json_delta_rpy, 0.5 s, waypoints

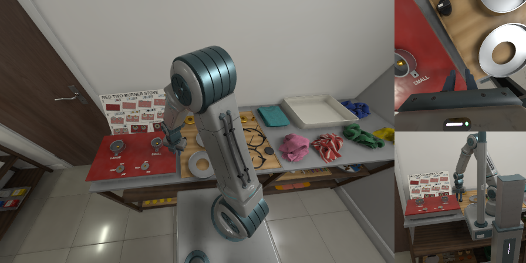R 382 225 111, 0 1 -100, -39 -92 -1, 23. Base. Camera -1 144 759, 63 -6 -78, -9 -100 0

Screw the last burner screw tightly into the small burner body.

{"arm": {"position": {"x": -18.6, "y": -185.3, "z": -20.5}, "rotation": {"roll": -0.5, "pitch": -0.1, "yaw": -7.2}}}
